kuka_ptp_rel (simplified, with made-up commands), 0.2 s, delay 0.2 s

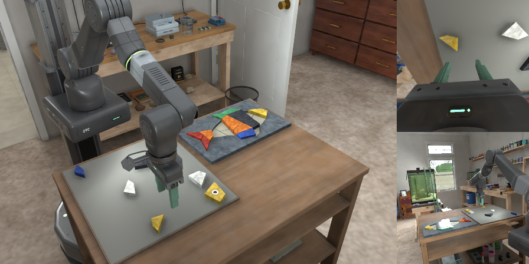R joints 1 61 51 1 68 -85, 725 -80 69, 0 1 -100, -99 12 1, 61. Torso joints 483. Base. Camera 1300 -426 719, -65 52 -56, 64 77 -3

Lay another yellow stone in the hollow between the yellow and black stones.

PTP_REL {A1 1.31, A2 1.25, A3 -1.99, A4 0.18, A5 0.40, A6 1.46}
